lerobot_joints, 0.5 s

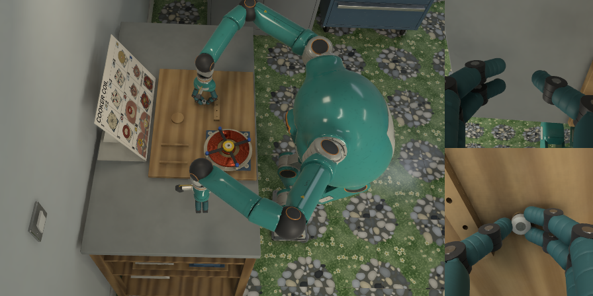R joints 114 61 -85 102 96 -79 76, 513 -142 36, -1 1 -100, 98 -19 -1, 11, tips 0 -15 146, 12 13 147, -12 13 147. L joints 132 97 -100 106 -72 87 -49, 471 369 145, -1 0 -100, 12 -99 0, 26, tips 0 22 145, 12 -21 146, -12 -21 146. Torso joints 382. Base. Camera 410 985 1552, 0 -51 -86, -100 -8 4
{"right_j1.pos": 113.6, "right_j2.pos": 61.1, "right_j3.pos": -85.4, "right_j4.pos": 102.0, "right_j5.pos": 96.3, "right_j6.pos": -79.1, "right_j7.pos": 76.1, "right_grip.pos": 9, "right_thumb_x.pos": 0.0, "right_thumb_y.pos": -14.7, "right_thumb_z.pos": 145.7, "right_index_x.pos": 11.5, "right_index_y.pos": 13.2, "right_index_z.pos": 146.7, "right_middle_x.pos": -11.5, "right_middle_y.pos": 13.3, "right_middle_z.pos": 146.7, "left_j1.pos": 132.2, "left_j2.pos": 96.8, "left_j3.pos": -100.0, "left_j4.pos": 106.4, "left_j5.pos": -72.2, "left_j6.pos": 86.7, "left_j7.pos": -48.5, "left_grip.pos": 20, "left_thumb_x.pos": 0.0, "left_thumb_y.pos": 21.7, "left_thumb_z.pos": 145.3, "left_index_x.pos": 11.5, "left_index_y.pos": -21.0, "left_index_z.pos": 146.5, "left_middle_x.pos": -11.5, "left_middle_y.pos": -20.8, "left_middle_z.pos": 146.3, "t1.pos": 381.7, "forward.pos": 0.0, "left.pos": 0.0, "turn_left.pos": 0.0}

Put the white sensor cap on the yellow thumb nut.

{"right_j1.pos": 114.0, "right_j2.pos": 61.4, "right_j3.pos": -85.0, "right_j4.pos": 102.1, "right_j5.pos": 96.8, "right_j6.pos": -79.7, "right_j7.pos": 76.0, "right_grip.pos": 0, "right_thumb_x.pos": 0.0, "right_thumb_y.pos": -7.8, "right_thumb_z.pos": 143.2, "right_index_x.pos": 11.5, "right_index_y.pos": 8.3, "right_index_z.pos": 145.1, "right_middle_x.pos": -11.5, "right_middle_y.pos": 7.8, "right_middle_z.pos": 144.8, "left_j1.pos": 132.2, "left_j2.pos": 96.8, "left_j3.pos": -100.0, "left_j4.pos": 106.3, "left_j5.pos": -72.2, "left_j6.pos": 86.7, "left_j7.pos": -48.6, "left_grip.pos": 20, "left_thumb_x.pos": 0.0, "left_thumb_y.pos": 21.8, "left_thumb_z.pos": 145.3, "left_index_x.pos": 11.5, "left_index_y.pos": -20.7, "left_index_z.pos": 146.4, "left_middle_x.pos": -11.5, "left_middle_y.pos": -20.8, "left_middle_z.pos": 146.2, "t1.pos": 381.8, "forward.pos": 0.0, "left.pos": 0.0, "turn_left.pos": 0.0}
